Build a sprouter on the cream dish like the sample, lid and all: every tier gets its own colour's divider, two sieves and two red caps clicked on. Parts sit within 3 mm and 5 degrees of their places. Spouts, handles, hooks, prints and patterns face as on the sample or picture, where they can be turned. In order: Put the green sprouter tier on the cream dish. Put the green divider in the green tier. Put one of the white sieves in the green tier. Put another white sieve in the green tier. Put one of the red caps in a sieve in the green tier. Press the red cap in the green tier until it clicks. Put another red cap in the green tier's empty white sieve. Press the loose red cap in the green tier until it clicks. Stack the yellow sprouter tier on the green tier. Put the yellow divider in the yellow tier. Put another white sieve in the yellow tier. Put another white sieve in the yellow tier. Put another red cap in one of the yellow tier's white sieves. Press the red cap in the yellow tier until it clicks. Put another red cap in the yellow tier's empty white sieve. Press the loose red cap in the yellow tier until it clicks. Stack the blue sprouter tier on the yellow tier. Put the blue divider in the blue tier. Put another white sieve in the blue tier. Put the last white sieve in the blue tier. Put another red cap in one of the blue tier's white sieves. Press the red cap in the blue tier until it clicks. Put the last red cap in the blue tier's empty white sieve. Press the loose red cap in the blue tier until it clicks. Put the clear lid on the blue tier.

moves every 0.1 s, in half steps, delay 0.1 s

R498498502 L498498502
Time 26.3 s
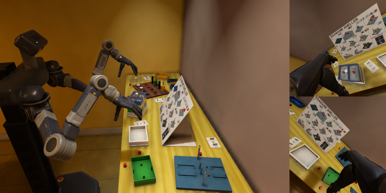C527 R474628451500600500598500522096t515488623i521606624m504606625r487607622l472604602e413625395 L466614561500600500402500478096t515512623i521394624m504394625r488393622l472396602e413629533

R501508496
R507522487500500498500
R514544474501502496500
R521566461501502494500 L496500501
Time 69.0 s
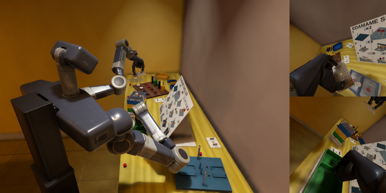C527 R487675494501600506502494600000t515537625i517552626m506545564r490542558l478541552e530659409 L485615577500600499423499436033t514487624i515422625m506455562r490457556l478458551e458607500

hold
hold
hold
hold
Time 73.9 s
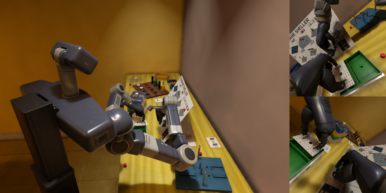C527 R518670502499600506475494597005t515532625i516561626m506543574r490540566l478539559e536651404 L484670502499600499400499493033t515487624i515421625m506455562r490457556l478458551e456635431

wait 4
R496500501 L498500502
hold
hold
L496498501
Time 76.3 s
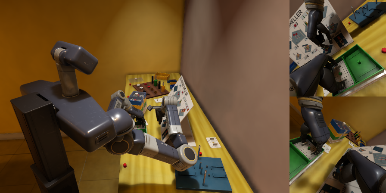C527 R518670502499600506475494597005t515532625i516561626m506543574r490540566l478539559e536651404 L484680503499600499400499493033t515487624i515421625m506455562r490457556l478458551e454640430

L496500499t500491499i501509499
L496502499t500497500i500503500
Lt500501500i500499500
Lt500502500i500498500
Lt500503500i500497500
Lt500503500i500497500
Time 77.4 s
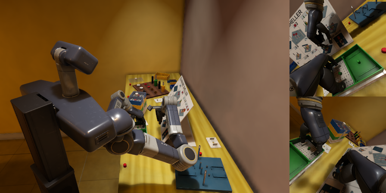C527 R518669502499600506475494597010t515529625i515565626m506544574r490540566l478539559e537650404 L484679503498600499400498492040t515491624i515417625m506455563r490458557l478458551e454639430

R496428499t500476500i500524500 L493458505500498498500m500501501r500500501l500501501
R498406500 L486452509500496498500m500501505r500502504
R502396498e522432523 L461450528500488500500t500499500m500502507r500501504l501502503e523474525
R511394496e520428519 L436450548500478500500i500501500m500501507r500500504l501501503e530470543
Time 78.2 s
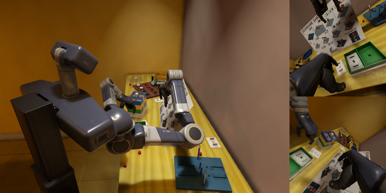C527 R527629500502600505477495597046t515505625i515588626m506544574r490540566l478539559e544625411 L465661517500600499405500470039t515490624i515416625m506456573r490459564l479461559e463627444

R562446479501506494500e507464487 L443478555500476502500e519446562
R558466480501506494500 L438480570500472502500r500501501e520464576
R563476481499506494500 L441484585500468500500r500501501e513478591
R570478478497506493500 L451492596500466500500e507492590
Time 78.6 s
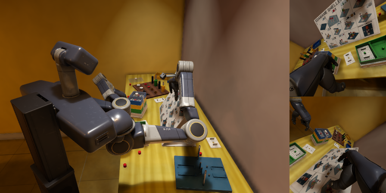C527 R541620495506600506481496598046t515505625i515588626m506544574r490540566l478539559e545618408 L452657532500600498413499451039t515490624i515416625m506456574r490459565l478461560e467618461

R581482475498506491500 L466502599502468500500e502498576
R590488470500506492500 L479512596502470500500e499506563
R597494468500508492500 L492514582500474500500
R595502467500508490500 L499516569500478500500e493524541
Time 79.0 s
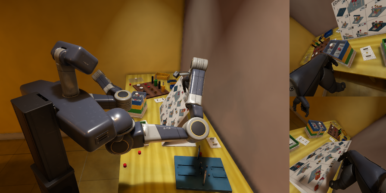C527 R562617489512599504486498599046t515505625i515588626m506544574r490540566l478539559e545615404 L447659552500600498426498432039t515490624i515416625m506456574r490460566l478461560e466618476

R586508472500506490500 L505520573502478500500
R575514477498506491500 L507526583502476500500
R563520481497506493500 L506532587502476498500
R557524482499506494500 L505538581502478498500
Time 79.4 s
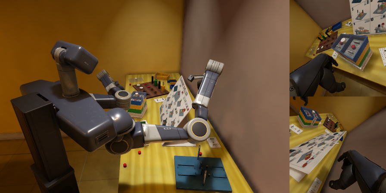C527 R580621484518598503490499600046t515505625i515588626m506544574r490540566l478539559e546614402 L448664570500600498439499421039t515490624i515416625m506456574r490460566l478461560e464623486

R562540479499506494500e500514492 L503536554502484500500
R566558478500506492500e501518488 L502528527502490500500
R558576480499504494500 L502514509
R545590483499502496500
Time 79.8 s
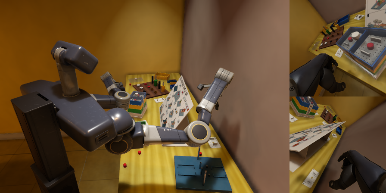C527 R594633480522598501494500600046t515505625i515588626m506544574r490540566l478539559e546619400 L449670578500600499446499416039t515490624i515416625m506456574r490460566l478461560e462626489

R527598489499502496500
R515600495
R504602499 L496500499
R498602500e488556491
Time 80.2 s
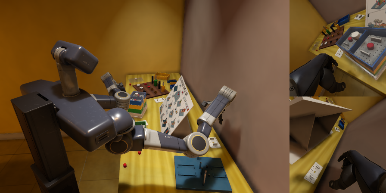C527 R599656479524597501495500600046t515505625i515588626m506544574r490540566l478539559e544632398 L449670578500600499446499416039t515490624i515416625m506456574r490460566l478461560e462627489

R496602499e486552491
R498600498e484550497
R498588500e484542501
R496572499
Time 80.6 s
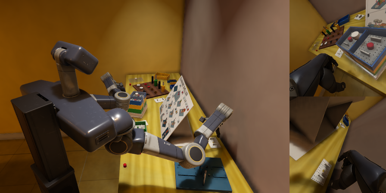C527 R599678478524597501495500600046t515505625i515588626m506544574r490540566l478539559e541643396 L449670578500600499446499416039t515490624i515416625m506456574r490460566l478461560e462627489

R496548501
R496530499
R496512499
hold
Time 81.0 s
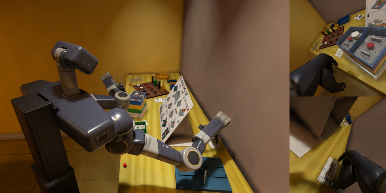C527 R599686478524597501495500600046t515505625i515588626m506544574r490540566l478539559e539646397 L449670578500600499446499416039t515490624i515416625m506456574r490460566l478461560e462627489

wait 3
R498496500
R498494500
hold
hold
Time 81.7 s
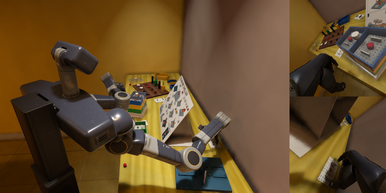C527 R599686478524597501495500600046t515505625i515588626m506544574r490540566l478539559e539646397 L449670578500600499446499416039t515490624i515416625m506456574r490460566l478461560e462627489

hold
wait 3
R496510499500502498500
R496520499
R496520499
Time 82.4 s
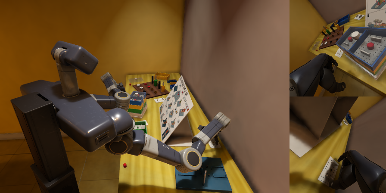C527 R599688478525597501496500600046t515505625i515588626m506544574r490540566l478539559e538648396 L449670578500600499446499416039t515490624i515416625m506456574r490460566l478461560e462627489

R498516500t500502500i500497500
R498512500t500503500i500496500
R496506499t500503500
Rt500503500i500496500
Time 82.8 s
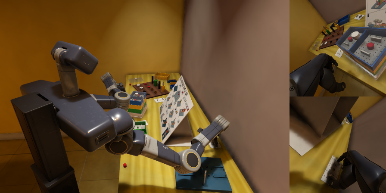C527 R599691478524597501496500600042t515507625i515585626m506544574r490540566l478539559e538649397 L449670578500600499446499416039t515490624i515416625m506456574r490460566l478461560e462627489

R498498500t500503500i500496500
R498498500t500503500i500496500
Rt500503500i500496500
Rt500503500i500495500
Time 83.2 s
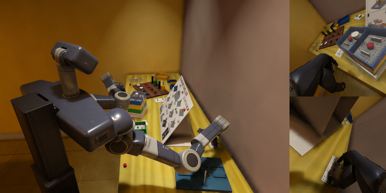C527 R599691478525597501496500600037t515510625i515581626m506544574r490540566l478539559e538649397 L449670578500600499446499416039t515490624i515416625m506456574r490460566l478461560e462627489

Rt500503500i500495500
Rt500499500i500499500
Rt500504499i500496499m500500499
Rt501509499i501491499m500500497r500500497l501501498
Rt501512499i501489498
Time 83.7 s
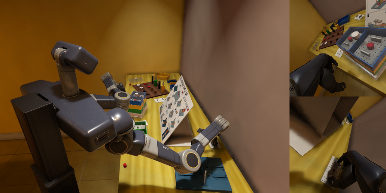C527 R599691478525597501496500600034t515511624i515578625m506544573r490540565l479539559e538649397 L449670578500600499446499416039t515490624i515416625m506456574r490460566l478461560e462627489

R496494499m500500497r500500497l501501497 L496500501
R496478499t501513499i501488498m500500497r500500497 L485500503e498492510
R495456497m500500497l500500498 L470498508
R484430490500494500500m500500497r500500497l500500498 L450498516
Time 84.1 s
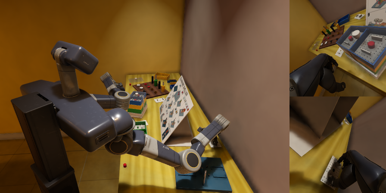C527 R599687478525597501496500600034t515512624i515577625m506544569r490540561l479540556e538647396 L446670579500600499446499416039t515490624i515416625m506456574r490460566l478461560e462626491

R469414481500488500500m500500497r500500497l500500498e512472474 L434498521
R451414469500484500500 L430500522
R439424458500478502500m500500497r500501497l500501498 L438498519
R431436450500474502500 L456498513
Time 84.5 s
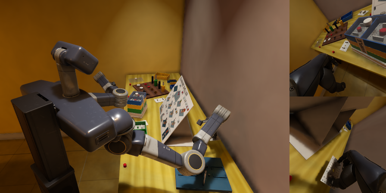C527 R590669472524597504484500599034t515512624i515577625m506544566r490541559l479540553e540644388 L432670583500600499446499416039t515490624i515416625m506456574r490460566l478461560e457626501

R424446445500472500500 L474500509e489494520
R419456441500470502500m500501498r500501499l500501498 L487500503
R417462441500468502500e485504454
R414466443500466502500e485504456
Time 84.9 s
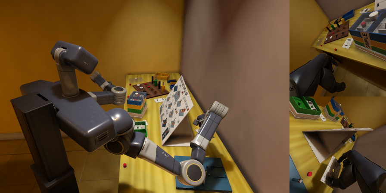C527 R573659459523597509462500593034t515512624i515577625m506544563r490542557l478541551e537645376 L429670585500600499446499416039t515490624i515416625m506456574r490460566l478461560e456625504

R413466446500466502500t500513499r499501499e485506464
R410468454500466502500e486508472
R406472461500464502500e488506479
R404478473500462502500e493502486
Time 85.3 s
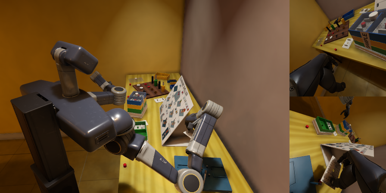C527 R554652449520597515440500580034t515512624i515577625m506545563r490543556l478542551e533647369 L429670585500600499446499416039t515490624i515416625m506456574r490460566l478461560e456625504

R405482484500462502500e498486481
R406486498500462502500e504480489
R406490510500462502500e510474494
R407498525500462502500e515478514
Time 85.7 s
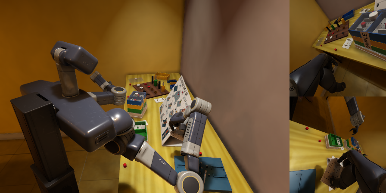C527 R533649448515597520420500560034t515512624i515577625m506545563r490543556l478542551e534643366 L429670585500600499446499416039t515490624i515416625m506456574r490460566l478461560e456625503

R408502535500464502500e521490537
R410508548500464502500e525498556
R414512557500464502500e526498571
R417514564500466500500e524500579
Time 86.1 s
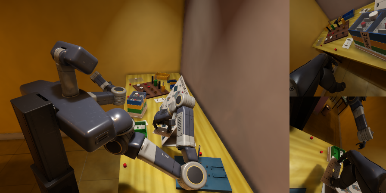C527 R514651458509597522406500535034t515512624i515577625m506545563r490543556l478542551e539641377 L429670585500600499446499416039t515490624i515416625m506456574r490460566l478461560e456625503

R418516566502468500500e520496588
R420520565502468500500e513498591
R423524563500468500500e506500593
R425534564500470500500e499502592
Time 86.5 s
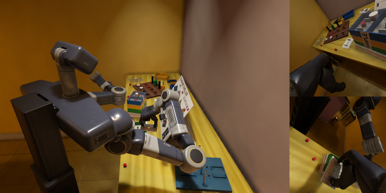C527 R496656472503597523401500511034t515512624i515577625m506545563r490543556l478542551e541640397 L429670585500600499446499416039t515490624i515416625m506456574r490460566l478461560e456625503

R432542559502472500500e488514583
R450552542502480500500e479534559
R468554526502488500500
R484542509502494500500
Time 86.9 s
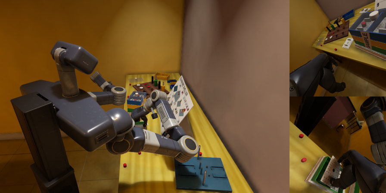C527 R484667482499597524400500495034t515512624i515577625m506545563r490543556l478542551e538646411 L429671585500600499446499416039t515490624i515416625m506456574r490460566l478461560e456625503

R496528499
R500514498 L498498498
hold
hold
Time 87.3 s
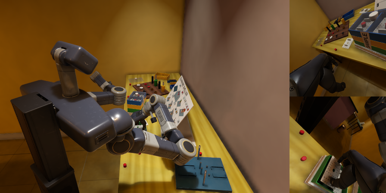C527 R484671483499597524400500494034t515512624i515577625m506545563r490543556l478542551e537648410 L429670585500600499446499416039t515490624i515416625m506456574r490460566l478461560e456625503

hold
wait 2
R501500496 L499500496
hold
Rt502513499 L500498498
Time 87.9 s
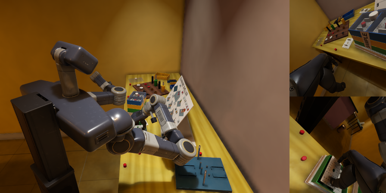C527 R484671483499597524400500494034t515512624i515577625m506545563r490543556l478542551e537648410 L429670584500600499446499416039t515490624i515416625m506456574r490460566l478461560e456625503

hold
hold
hold
hold
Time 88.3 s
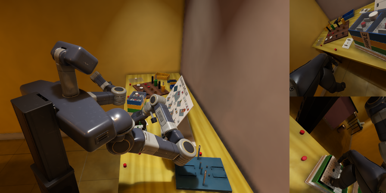C527 R484671483499597524400500494034t516512624i515577625m506545563r490543556l478542551e537648410 L429670585500600499446499416039t515490624i515416625m506456574r490460566l478461560e456625503

hold
R498506500
R498514500500500498500
R498522500
R498526498
R498526498
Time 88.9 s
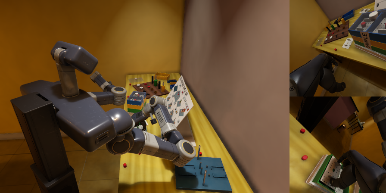C527 R484675483499597524400501494034t516512624i515577625m506545563r490543556l478542551e536651409 L429670585500600499446499416039t515490624i515416625m506456574r490460566l478461560e456625503

R498524498
R500520498
R500514498
R498506500
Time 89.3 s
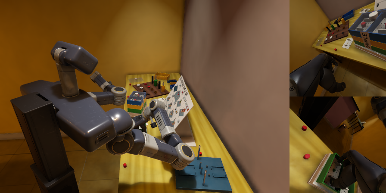C527 R484680483499597524400501494034t516512624i515577625m506545563r490543556l478542551e534653407 L429670585500600499446499416039t515490624i515416625m506456574r490460566l478461560e456625503

hold
Rt500513499
hold
R500500498t500510499i501491499
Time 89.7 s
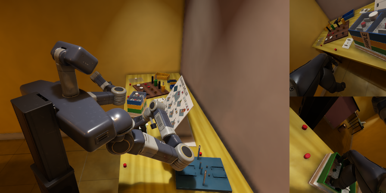C527 R484680483499597524400501494034t515512624i515577625m506545563r490543556l478542551e534653408 L429670585500600499446499416039t515490624i515416625m506456574r490460566l478461560e456625503

Rt500503500i500497500
R498502498t500499500i500501500
Rt500498500i500502500
Rt500497500i500503500
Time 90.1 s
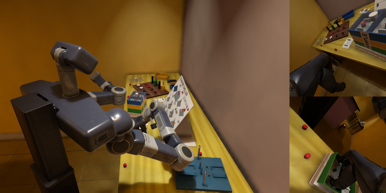C527 R484680483500597524400501494037t515510624i515579625m506545563r490543556l478542551e534653407 L429670585500600499446499416039t515490624i515416625m506456574r490460566l478461560e456625503

Rt501497500i500503500
hold
Rt501500500i500503500
hold
R498496498i500504500 L501498496
R498484498e507486504 L513488486500504500500
R498470500t500499500i500504500 L530476476500508500500
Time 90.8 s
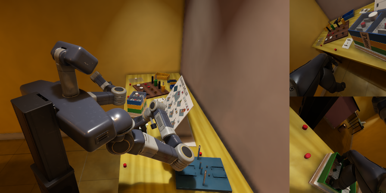C527 R484679483500597524400501494039t516509624i515581625m506545563r490543556l478542551e535652408 L431670584500600499445499416039t515490624i515416625m506456574r490460566l478461560e457625502

R500460498500502500500 L549462464500512500500
R507452497500506500500t499500500m500499505r500500503l500499504 L566452451500516500500e525480450
R520446500502518500500m500498507r500499504l500499503 L573448444500518500500e527472442
R534444501500530500500t500501500m500498508r500498507l501498506 L576452443498518500500
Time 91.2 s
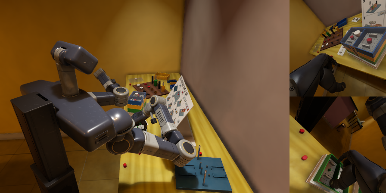C527 R487669483501597525400501501040t515509624i515584625m506543567r490542558l478541553e537648408 L444660574500600499436499423039t515490624i515416625m506456574r490460566l478461560e462621492

R540444503500536500500t500501500m500500506r500499504l500500503 L578454443498518500500
R540448505500536500500m500501504r500501504l500500503e514470481 L578458443500518500500e513482441
R542452505500536500500r500500502l500500502 L578464441500520498500e513484439
R542454505500536500500r500500502e506482489 L578468441500520498500e510488445
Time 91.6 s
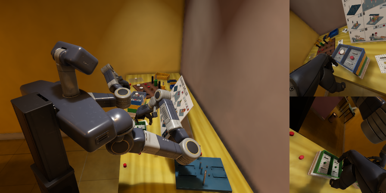C527 R496657484508597523404501528039t515509624i515584625m506543573r490542564l478540557e541641404 L462651562500600499426499433039t515490624i515416625m506456574r490460566l478461560e466617478

R540456505500536500500m500500501e512472484 L573478448500518500500e506494452
R540456505500538498500r500499501l501500501e514464483 L563488456500516500500e503498460
R540454505500538498500r500499501 L556496459498514500500e503498466
R540456507500536500500 L554500459498514500500
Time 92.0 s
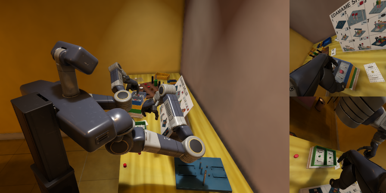C527 R506648485514597520416501554039t515509624i515584625m506543574r490540565l479540559e543635401 L477648552499600499418499443039t515490624i515416625m506456574r490460566l478461560e467616468

R540456507500536500500r500500501l500499501 L559506455500514500500
R540456507500536500500 L563514454500514498500
R540456505500536500500 L546520467500512498500
R540456505500536498500e506458491 L522522482e497508485
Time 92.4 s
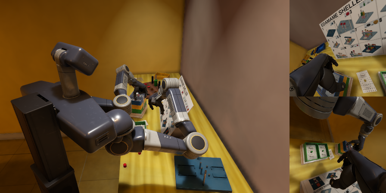C527 R516638486518597515434501575039t515509624i515584625m506543574r490540566l478539560e545628399 L490651543499600499413499452039t515490624i515416625m506456574r490460566l478461560e467619460

R540456507500536498500e506456493 L506514493
R540458507500536500500e504462499
R540458507500536500500e502462500 L496500501
R540456507500536498500
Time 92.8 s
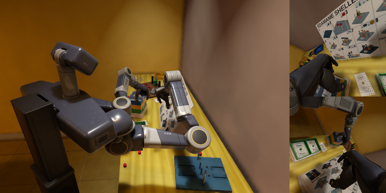C527 R526629488522597510457501590039t515509624i515584625m506543574r490540566l478539560e546619398 L491653542500600499412499452039t515490624i515416625m506456574r490460566l478461560e467619459

R540456507500536498500
R540458505500536500500
R538458506500534500500
R534462505500530498500
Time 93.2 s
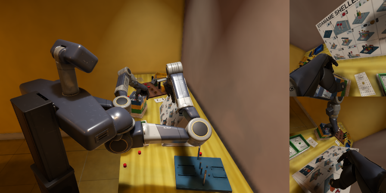C527 R535620489524597503483501599039t515509624i515584625m506543574r490540566l478539560e546610399 L491653542500600499412499452039t515490624i515416625m506456574r490460566l478461560e467619459

R524472503500522498500
R512482501500514500500e497480505
R504490501500508500500e498488502
Re498492500
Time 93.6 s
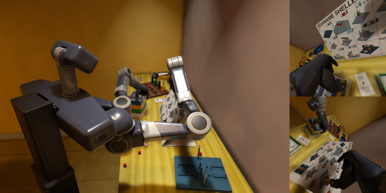C527 R539615489524597500496501600039t515509624i515584625m506543574r490540566l478539560e545606400 L491653542500600499412499452039t515490624i515416625m506456574r490460566l478461560e467620459

hold
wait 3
R496500501 L496500499
R494500501 L496500501
hold
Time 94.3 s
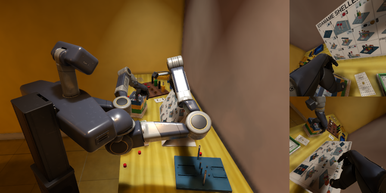C527 R539615490524597500496501600039t515509624i515584625m506543574r490540566l478539560e545605400 L491653542500600499412499452039t515490624i515416625m506456574r490460566l478461560e467620459

hold
hold
L496498499 B498498495
B492492482
